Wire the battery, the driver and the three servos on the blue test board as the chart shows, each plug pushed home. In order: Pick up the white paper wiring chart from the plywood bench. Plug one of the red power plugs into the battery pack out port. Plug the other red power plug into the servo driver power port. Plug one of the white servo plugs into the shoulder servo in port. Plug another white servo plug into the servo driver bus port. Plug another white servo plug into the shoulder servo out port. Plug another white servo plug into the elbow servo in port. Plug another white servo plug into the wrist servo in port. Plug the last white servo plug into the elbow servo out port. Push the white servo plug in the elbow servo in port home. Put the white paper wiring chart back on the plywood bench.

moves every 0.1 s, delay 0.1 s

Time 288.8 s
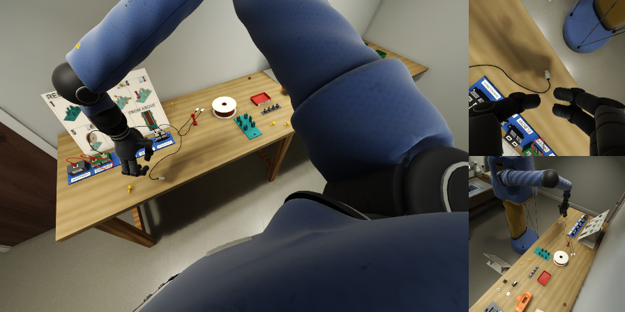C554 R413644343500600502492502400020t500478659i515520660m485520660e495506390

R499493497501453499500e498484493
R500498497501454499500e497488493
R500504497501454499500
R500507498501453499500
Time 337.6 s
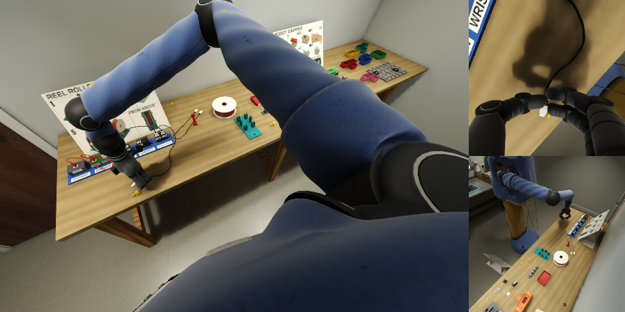C554 R399667335495600495588502452000t500487658i515507659m485512660e488542393

R499467499518469508500
R496465503521465507500
R491468509522465506500e492459488
R486474514524465505500
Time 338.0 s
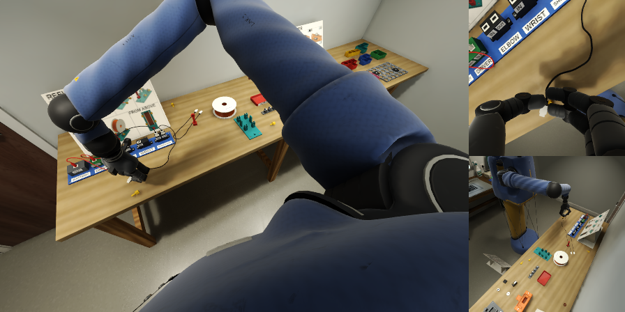C554 R397654337483598514598518493000t500487658i515507659m485512660e485526390

R483480519525466505500
R480487522526468505500
R480493524527469505500
R479496525529472507500e501501501
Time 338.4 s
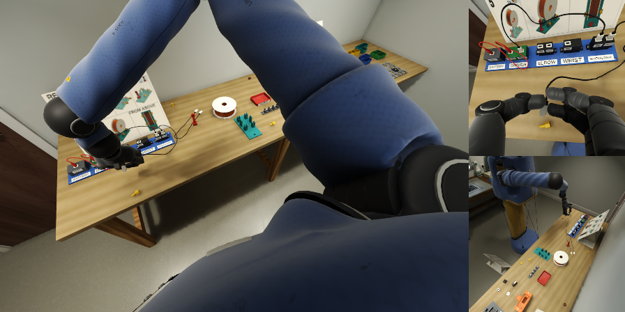C554 R390645345463586534585518549000t500487658i515507659m485512660e483514386

R479499525529475509500e503508504
R480501523528481511500t500504498i500499499m500495498e500514504
R481502522527487513500i500498499e493514500
R484503519523495513500t500505497m500494497e484522497
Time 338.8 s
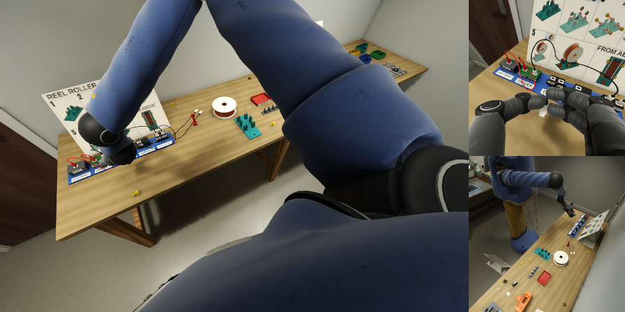C554 R380644357438563547560499580000t500487658i515507659m485512660e482515386

R487504515519503512500i500498499e478537495
R487505511515506511500t500506497m500493497e482553499
R486505509514507511500i500498500e494571505
R490507507511508509500e509582512
